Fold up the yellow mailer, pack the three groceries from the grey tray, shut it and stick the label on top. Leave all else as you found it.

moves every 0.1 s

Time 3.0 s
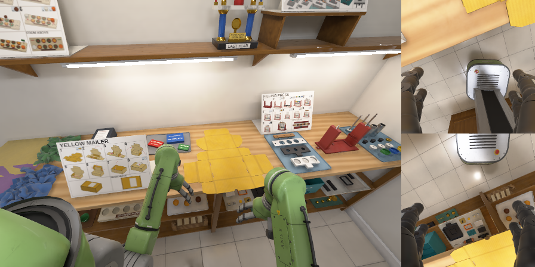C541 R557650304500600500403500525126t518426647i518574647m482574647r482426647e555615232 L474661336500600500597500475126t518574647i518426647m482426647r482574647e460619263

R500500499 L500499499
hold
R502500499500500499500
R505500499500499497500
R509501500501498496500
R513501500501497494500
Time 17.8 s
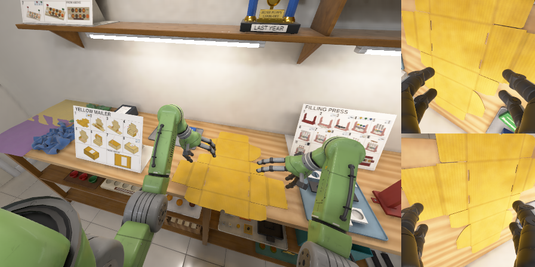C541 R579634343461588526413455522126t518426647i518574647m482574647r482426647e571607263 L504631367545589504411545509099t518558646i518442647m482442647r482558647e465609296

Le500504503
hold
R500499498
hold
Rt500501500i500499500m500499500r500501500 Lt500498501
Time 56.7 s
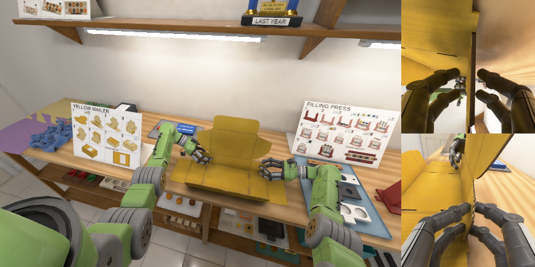C541 R578655365412532534531486594000t519498644i518512646m482504644r482489647e590618282 L513654381583550475521512597023t518520646i518481647m482481647r482519647e460612320

Lt500496500i500505500m500505500r500495500
Lt500496500i500505500m500505500r500495500
Lt500496500i500505500m500505500r500495500
Lt500496500i500505500m500505500r500495500
Lt500496500i500505500m500505500r500495500
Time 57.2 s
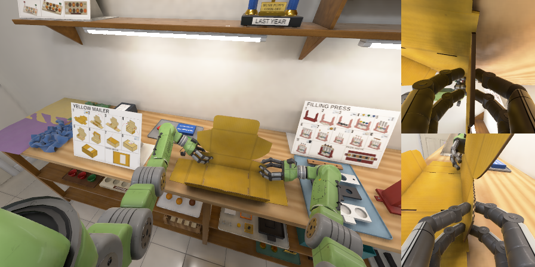C541 R578655365412532534531486594000t519498644i518512646m482504644r482489647e590618282 L513654381583550475521512597010t518514646i518488647m482488647r482512647e460612320

Lt500496500i500505500m500505500r500495500
Lt500496500i500506500m500506500r500495500
Lt500496500i500506500m500506500r500495500
Lt500496501r500500499
Lt500499500i500503499m500503499r500497499
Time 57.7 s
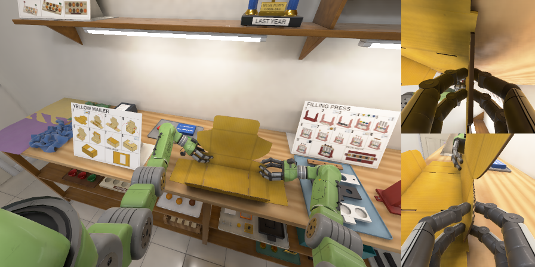C541 R578655365412532534531486594000t519498644i518512646m482504644r482489647e590618282 L513654382583550475521512597000t518509648i518493648m482493648r482509647e460612320

Lt500489494i500518490m500519490r500481490
Lt500478486i500533478m500533478r500466479
Lt500471481i500540468m500541468r500458469
L499499499502501500500r500460470
L499500499506503498500i500539470
L499501499509505497500t500474483
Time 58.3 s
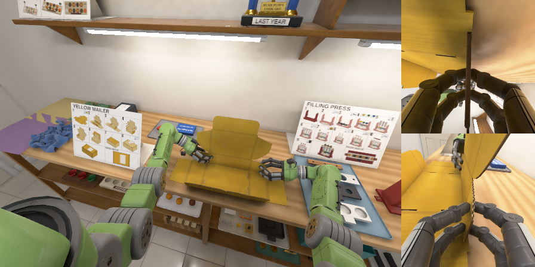C541 R578655365412532534531485594000t519497644i518512646m482504644r482489647e590618282 L514655381583549475524507597000t518507645i518495646m482495646r482507646e460612320

L499501499510506497500
R500499499 L499501499508505498500
Rm500497499 L499500498505503499500
Ri500490496m500496498
Rm500494497 Li500540469m500538470
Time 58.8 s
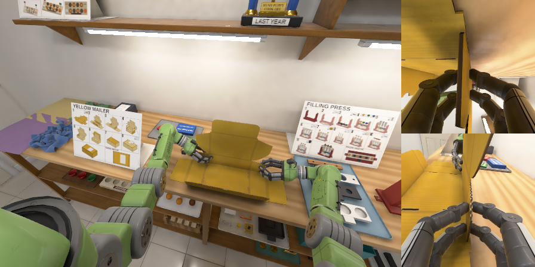C541 R578655365412532534531485594000t519496645i518510646m482507645r482492646e590618282 L513655382583549475530497595000t518506645i518494646m482496646r482508646e460613320

Rt500506497i500489495m500489494
Rt500500501i500494498m500494497r500511495
Rt500477507i500519505m500520506r500484504
Rt500437503i500556502m500559504r500453505
Rt500414485i500576491m500583491r500419490
Rt500433479i500564484m500575478r500423480
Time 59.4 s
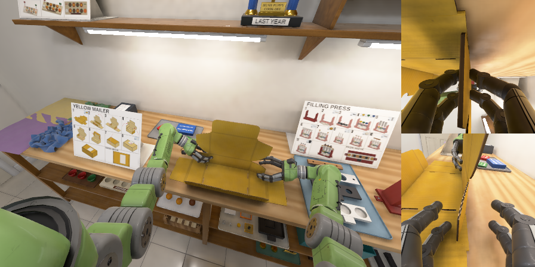C541 R578655365412533534531485594104t519437649i518557651m482557651r482449652e590618282 L513655382583549476530497595000t518506645i518494646m482495646r482507646e460613320

Rt500463479i500538483r500450478
Rt500486489i500523485m500520486r500477485
Rr500491493
Ri500508494 Li500539469
Lt500475483i500538469m500537470r500461470
